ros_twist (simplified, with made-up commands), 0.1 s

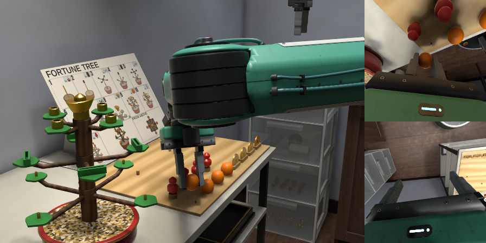R 410 -408 342, 0 0 -100, 0 100 0, 110. L 507 267 64, -23 28 -93, -76 -65 -1, 29. Base. Camera 184 998 431, 41 -87 -28, -91 -42 -1

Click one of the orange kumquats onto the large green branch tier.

right_twist: {linear: {x: 0.000, y: 0.000, z: 0.000}, angular: {x: 0.00, y: 0.00, z: 0.00}}
right_gripper: {position: 0.110}
left_twist: {linear: {x: 0.141, y: 0.125, z: 0.067}, angular: {x: -0.02, y: 0.04, z: -0.03}}
left_gripper: {position: 0.019}
cmd_vel: {linear: {x: 0.000, y: 0.000}, angular: {z: 0.00}}
